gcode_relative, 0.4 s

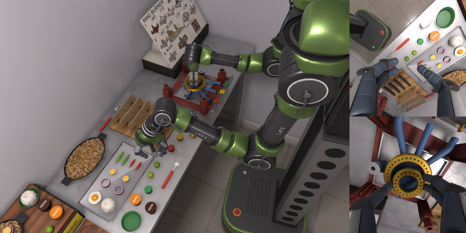R 493 -233 951, 1 0 -100, -27 96 0, 60, tips 0 -38 145, 12 39 147, -12 38 147. L 502 284 1073, 0 0 -100, 84 55 0, 39, tips 0 28 145, 12 -28 146, -12 -27 147. Base. Camera 180 736 2011, 25 -54 -80, -95 -31 -9

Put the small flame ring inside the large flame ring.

T1 G91 G1 X-1.1 Y-1.2 Z-6.4 A0.0 B0.4 C-0.5 S45.4
